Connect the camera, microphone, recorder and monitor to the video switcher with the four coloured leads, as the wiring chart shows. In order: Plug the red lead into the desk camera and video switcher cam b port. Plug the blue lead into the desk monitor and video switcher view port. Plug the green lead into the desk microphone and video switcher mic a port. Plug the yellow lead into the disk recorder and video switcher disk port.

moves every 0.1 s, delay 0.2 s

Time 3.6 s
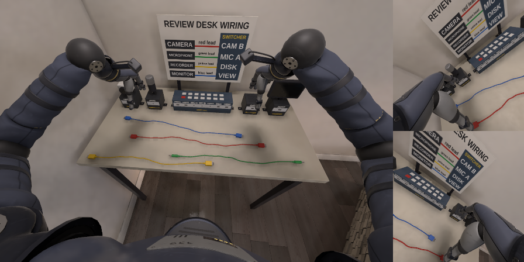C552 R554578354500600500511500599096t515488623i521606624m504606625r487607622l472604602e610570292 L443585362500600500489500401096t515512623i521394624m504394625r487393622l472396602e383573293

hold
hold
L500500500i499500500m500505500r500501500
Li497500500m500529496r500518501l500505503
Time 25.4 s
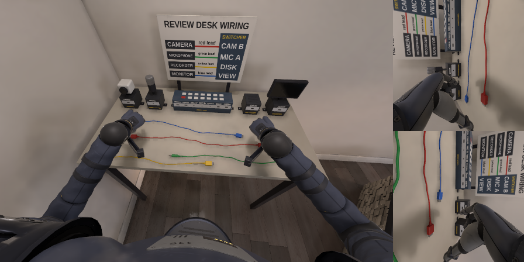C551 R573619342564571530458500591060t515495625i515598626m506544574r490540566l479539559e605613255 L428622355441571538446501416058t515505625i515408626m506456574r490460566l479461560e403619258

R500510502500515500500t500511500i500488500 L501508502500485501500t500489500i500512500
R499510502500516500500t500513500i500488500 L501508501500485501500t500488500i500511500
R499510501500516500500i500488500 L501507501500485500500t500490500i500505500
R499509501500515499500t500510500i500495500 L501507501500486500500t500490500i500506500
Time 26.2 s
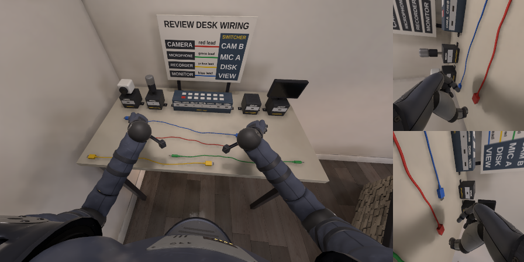C551 R572628342570571499501500600023t515520625i516573625m506544574r490540566l479539559e587620263 L428628354431571510485500401024t515481625i515427626m506456574r490460566l479461560e421626265

Rt501515497i501489497m500500498r500500498l500500499 L500500500t501482496i502515496m500500497r500500497l500500498
Rt499496501i498509502m500500502r500500501l500500501 Lt500499500i500497500m500500501r501500500l500501500
Rt499495502 Lr500500501l500500501
R500501500t499494502i499506502 L500501500t499508502i498490502m500500502
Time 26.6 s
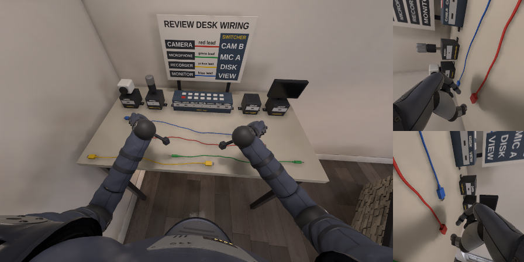C551 R572629342570571495508500600007t516531622i516562623m506543573r490540565l479539559e586620264 L428629355430571506492500400005t516468622i517440623m506457572r490460564l479461558e422626265

R503506500t500498501i500501501 L498506500
R505511499 L495511500
R506514499 L494514500
R506515499 L494516500
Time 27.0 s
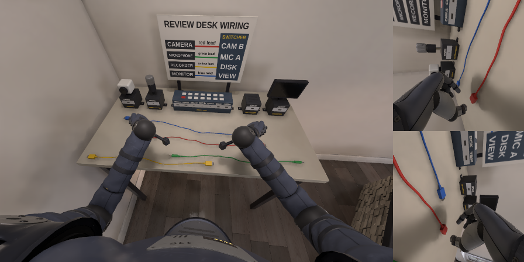C551 R573631342570571495507500600017t515524624i515570626m506543574r490540566l479539559e586620262 L427631355430571506491500400018t515476624i515430625m506457574r490460566l479461560e422626264

R504515499 L496516500
R503514499t500506500i500494500 L498514500t500495500i500504500
R501511500i500493500 L500511500t500494500
R500508500t500506500i500493500 L500508500t500494500i500504500
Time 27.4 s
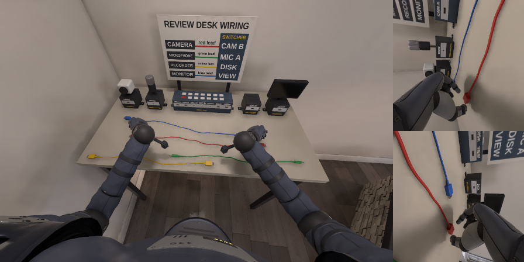C551 R575637342570571495507500600017t515524625i515569626m506543574r490540566l479539559e588621259 L425637355430571506492500400018t515476624i515430625m506457574r490460566l479461560e421627261

Rt500505500i500493500 L500504500t500495500i500505500
Rt500505500i501493500 Lt500496500
Rt501505499i501493498 Lt501495500i501505500
R500501500t502514495i503484494m500500497r500501498l500500498 L501500500t501499500i500502500
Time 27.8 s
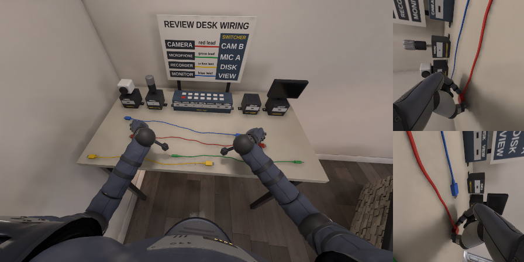C551 R575640342570571495507500600008t515530625i515562627m506543574r490540566l479539559e587622258 L425640355430571506491500400009t514470625i515435625m506457574r490460566l479461560e421627260

Rt503523491i505475489r500500497l501500497 Lt502490497i502511497m500500499r500500498l500500498
Rt503526489i505474488m500500497r500500497 Lt502481493i503520493m500500497r500500497
Rt503527490i505474489m500500497r500500497l501501497 Li503519493l501500497
Rm500500497r500500497 Lt502486495i503516494m500500497r500500497
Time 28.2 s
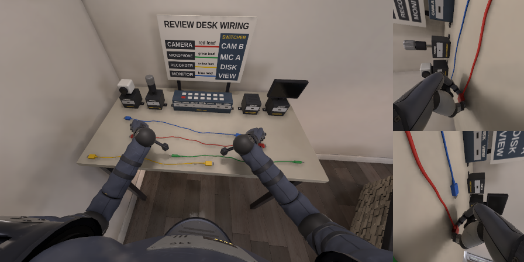C551 R575640342570571495507500600006t515531624i515560626m506544572r490540564l479539557e587622258 L425640355430571506491500400006t515467624i515437626m506457574r490460565l478461559e421627260

R499499500m500500497r500500497l500500498 L500499500t501491497i502511496m500500497r500500497l501499497
R496492500500499500500m500500497r500500497l500500498e502497505 L499491500500502501500t501490497m500500497r500500497
R492482501500496500500t502523492i504477491m500500497l500500498 L498481501500504501500i501510497m500500497r500500497l500500498
R486472503500493500500t502515495i503484494m500500497r500501497l500501498 L494472501500507500500m500500497r500499497l500500498
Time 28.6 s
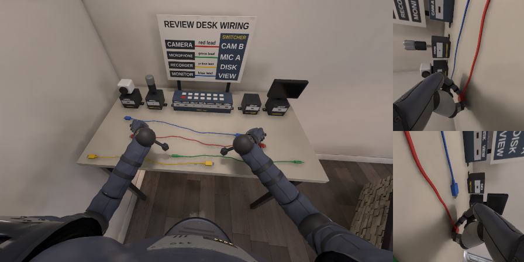C551 R575639342570571495507500600005t515532624i515560626m506544568r490540560l479540554e588621259 L425639355430571506491500400006t515468624i516438625m506456570r490460562l479460556e420627260

R480466504500490500500t501512497i502487496m500500497l500501498 L489467502500510500500
R470467506500486500500m500500497 L481468504500513500500m500500497r500499497l500499498
R463472508500484500500m500501498r499501499l500501499 L474473506499516500500
R460479510500483500500m500501498 L469480507499517500500t502488496i502512496m500500497r500499498l500499498
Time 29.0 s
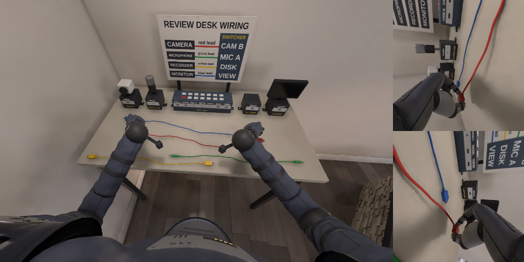C551 R567627344570571504494500600006t515531625i515560626m506544565r490541557l478541552e586619265 L422627356431570516478500402006t514468624i515438625m506456566r490459558l478460553e412623262

R459485510500482500500 L467485508500517500500t502485495i502514495m500499498
R460490510500482500500r500502499 L470489508500517500500t502483494i503517494r500498499l500499499
R462492511500482500500t502515495i503486495 L474491508500518500500t502481493i503519493
R464495512500482500500e494494513 L480495510500518500500t502478492i504521492
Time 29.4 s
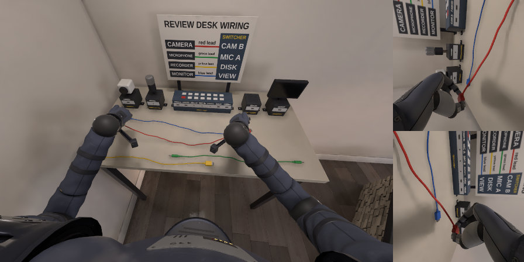C551 R550618349567571523468500595007t515531625i515560626m507545562r490542556l478541551e581618272 L409619360437570532454499411006t515467624i515438625m507456563r490458556l478459551e395613258

R465498513500482501500t502517495i503483494 L485498511500518500500t502476491i504523491
R467502514500482501500t502519494i502480493 L491501512500518499500
R469505515500481501500t503521493i503478491 L496504512500517499500t503476491
R470506516500481500500t503524491i504476490 L499505513500517500500
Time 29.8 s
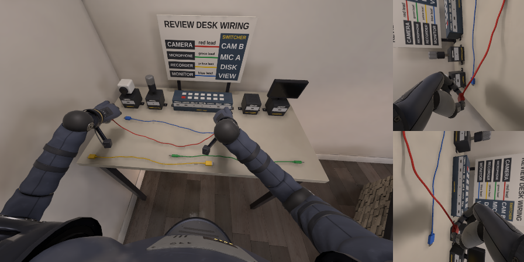C551 R533617355558571540444500583006t515531624i517561626m507545562r490543556l478541551e578615277 L401617365447570548431498427005t514467624i515438625m507455563r490457556l478458551e383602254

R470506515500482500500t503526490i504474488 L501506513500518500500
R471506516500482501500 L501506514500518500500t503479492i504521492
R471506516500482501500 L500507514499517500500t503477491i504524490
R471507516500482501500t504526490 L500506513499517500500
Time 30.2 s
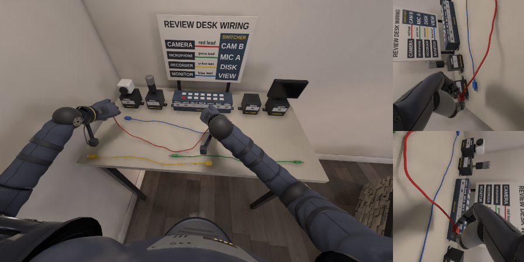C551 R519619362546571554423501564006t515531624i516560626m507545562r490543556l478541551e576613281 L401619371462570560415498448005t514467624i515438625m507455563r490457556l478458551e376593257

R471507516500481501500 L500506513500518500500
R471507517500481501500 L500507514500518500500t504477491
R470508518500482501500 L501507516500518500500
R470509521500482501500 L501508519500518500500t503480493i504521492
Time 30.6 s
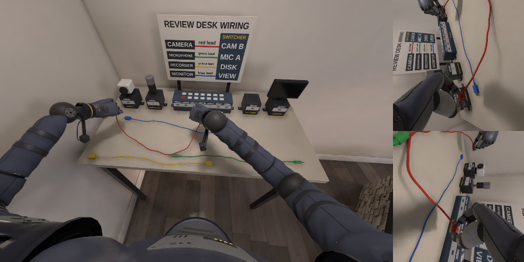C551 R505622370529571564408501540006t515531624i517560626m507545562r490543556l478541551e574609287 L401622378478571567404497472005t514467624i515438625m507455563r490457556l478458551e377591265

R469511524500482501500 L501510521500517500500t502488496i502513496m500499499
R473512526500486501500 L502512524500514500500t501490497i501511497
R478512527500490500500 L502512526500510500500
R487509525500494500500 L502508523500505501500t501489497i501512496
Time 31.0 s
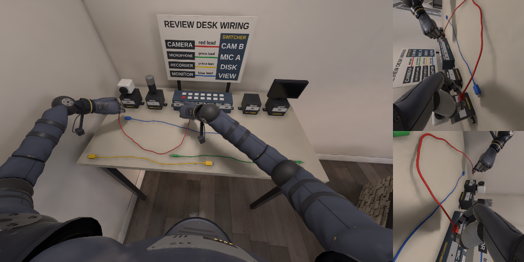C551 R490626380511571569401500515006t515531624i517560626m507545562r490543556l478541551e568601295 L402626387497571570400498498006t515467624i516437625m507455562r490457556l478458551e385594279

R495505520500497501500 L501504518500502501500t502486496i502515495m500500501
R500502510 L501501509t502488496i502513496
Rt504523492i503477491 L501499502500500500500t502489497i502510497
Rt503515495i501485494
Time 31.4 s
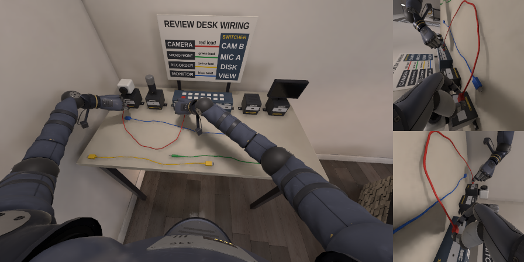C552 R485630389505571570400500507006t515531624i517560626m507545562r490543556l478541551e562596299 L403629396502571570400498505006t515467624i515438625m507454562r490457556l478458551e392593289

Rt504513496i501488496 Lt501490497
Rt503513496 Li501511497
hold
R500499500t500513497 L500500500
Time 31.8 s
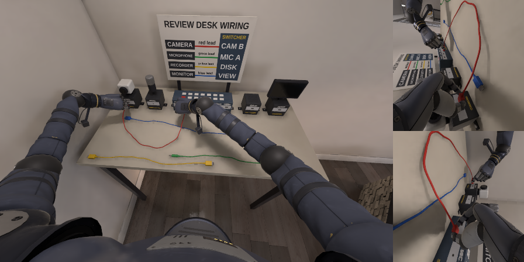C551 R485630390505571570400500507007t517531624i516561626m507545562r490543556l478541551e562596299 L403629396502571570400498505007t515468624i516437625m507454563r490457556l478458551e392593290

R500499502500500499500 L500500502
R500499504500499498500 L500500505499499499500
R499499505500499497500 L500500506
R499498504500499497500 L501500505
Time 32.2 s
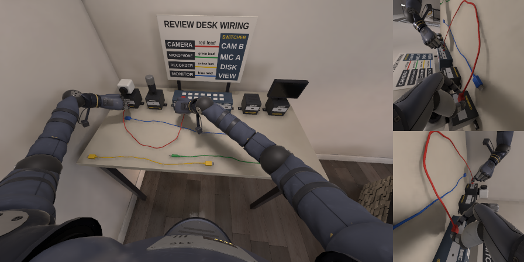C551 R485629390505571570400501507007t517531625i516561626m507545562r490543556l478541551e561595300 L403629397502571570400498505007t515467624i515437625m507454563r490457556l478458551e393592291

R500498504 L501500503
R500499504 L500499503
R500500504 L499499504
R501500504 L499500504
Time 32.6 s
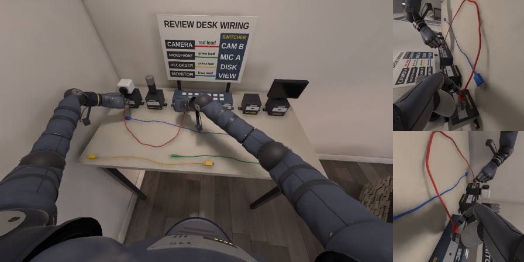C551 R485629392507571570400504505007t516531625i516561626m507545562r490543556l478541551e559593301 L403630399502572570400499505007t515467624i515437625m507454563r490457556l478458551e394591293

R501500504 L499501503
R502500504e501494504 Lt500488496i502514495
Re502494504 Lt500485495i503516494
R501501503t500515495i502484495 Lt500483494i503519493
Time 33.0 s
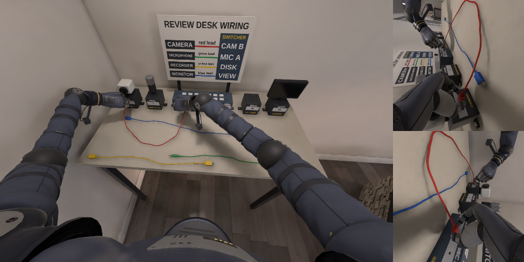C551 R485629394507571570400504505007t517531625i516561626m507545562r490543556l478541551e559592303 L403629400502572570400499505006t516467624i515437625m507454563r490457556l478458551e395591295

Rt500518494i503482494 L500500502t501480493i504521492
Rt500521493i503479492 Lt501478492i504523491
Rt500524491i504475489m500500501 Lt502475490i505526489
R502501503t502534484i507465482 L499500504t504467484i506533483
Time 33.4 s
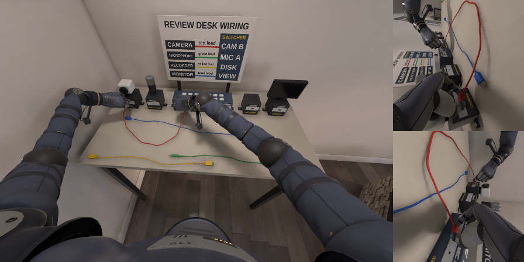C551 R485629394507571570400504505006t517532625i516561626m507545562r490543556l478541551e559591303 L403630400502572570400499505006t515467624i516438625m507454563r490457556l478458551e395591295

R503501505t503537482i508463480 L499501506t504466484i507534483
R504502507 L498501508
R505502509e501494504 L497502509
R505503510e502492505 L497502510
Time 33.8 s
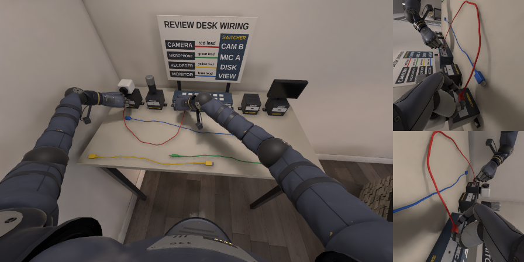C551 R486629395506571570400504505005t516533624i515561626m507545563r490543556l478541551e559591304 L403630401503572570400499505005t515466624i516438625m507454563r490457556l478458551e396590297

R506503512e501492504 L496502511
R507504513e499494503 L496502513
R508504514 L495502514t505466483
Rt501534483i508462479 L495503513
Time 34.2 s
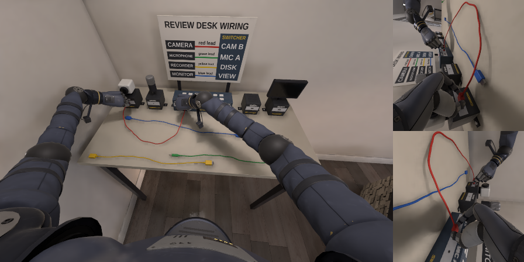C551 R486629397506571570400504505005t517533624i515561626m507545563r490543556l478541551e559588306 L403629403503572569400499506005t515466623i516438625m507454563r490457556l478458551e397588301

Rt503535482
hold
hold
R504503507t502532485i507463481 L497502506t503470485i506535483
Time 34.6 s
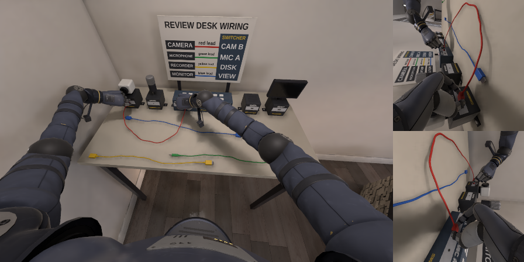C551 R486629398505571570400503504004t518534624i516562626m507545563r490543556l478541551e559588306 L402629404504572569400499506004t516464623i516436625m507454563r490457556l478458551e398587302

R502503504t501530487i506465483 L499501503t502473487i505533485
R501502501t501528487i506467484 L500501501t502474489i505531487
R501501499t501527488i505468485 L501500498t502475490i504529488
R500501498t502527489i506469486 L502500497t503476490i505528489
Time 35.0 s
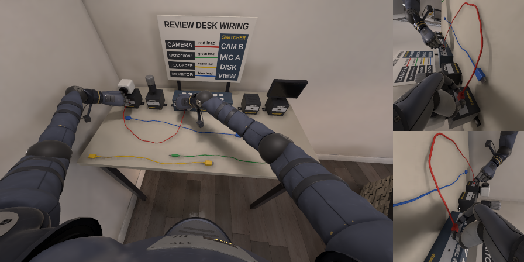C551 R486629396506571570400504505005t517533624i516562626m507545563r490543556l478541551e560588305 L403629403503572570400499505004t516464623i516436625m507454563r490457556l478458551e397589298

R500500497t502526489i505470486 L502500497t503478492i503523491
R500500497t502523491i504474489m500500499 L501499497t503477491i503523491
R499499498t502519493i504477491 L500499497t504478491i504520492
R499499497t503522492i503475490 Lt504476490i504522491
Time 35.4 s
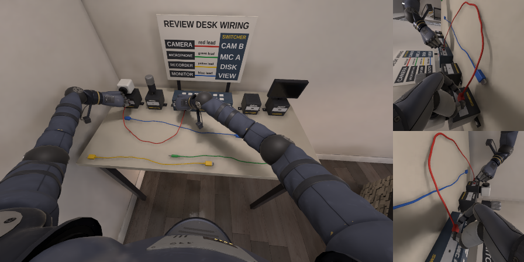C552 R486629395507571570400504505005t516533624i516562626m507545563r490543556l478541551e560589304 L403629401502571570400498504006t515466624i515438625m507454563r490457556l478458551e396590295

Rt503524490i503473488 Lt504475490i504524491
Rt503522492i503476490
Rt502525490i500473488
R500500498t503526490 L501499499
